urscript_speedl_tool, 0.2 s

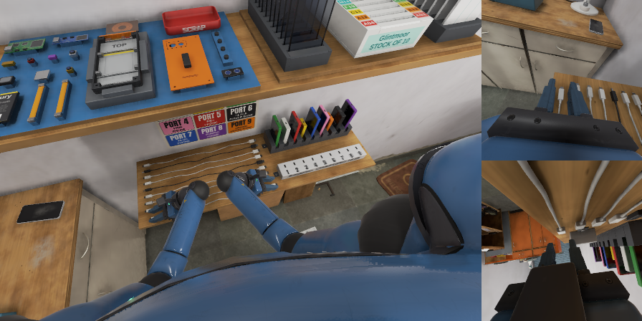R 131 796 371, 80 56 23, -27 0 96, 29. L -332 797 236, -83 50 -24, -28 0 96, 26. Base. Camera 839, 0 86 52, 100 0 0

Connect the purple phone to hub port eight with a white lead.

speedl(in_tool([0.020, 0.007, 0.009, 0.00, 0.00, 0.00]), a=5) # right
rq_move(191) # right
speedl(in_tool([-0.017, 0.006, 0.013, 0.00, 0.00, 0.00]), a=5) # left
rq_move(202) # left
set_base([0.000, 0.000, 0.00])
